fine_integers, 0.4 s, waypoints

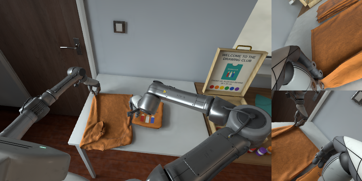R 547 -171 191, 8 4 -100, 89 45 9, 41, tips 14 22 134, 25 79 136, 6 80 135, -11 80 131. L 800 163 25, 0 0 -100, -35 94 0, 0, tips 17 -43 134, 27 -54 136, 6 -54 136, -11 -51 132. Base. Camera 25 -223 863, 71 7 -70, 13 -99 4
54691,-17128,19140,16234,26348,1212,4132,1384,2186,13426,2452,7925,13597,628,7952,13541,-1119,7991,13118,80017,16283,2517,5501,-30908,20,0,1722,-4272,13447,2706,-5375,13561,620,-5450,13609,-1120,-5129,13171,0,0,0

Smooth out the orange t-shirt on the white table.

54696,-17134,19133,16232,26348,1203,4128,1383,2197,13426,2449,7922,13599,627,7957,13538,-1117,7996,13115,80034,15878,3744,5503,-30955,-475,0,2154,-7419,11956,1960,-3488,12654,558,-4395,13059,-1121,-5159,13169,-15,10,2
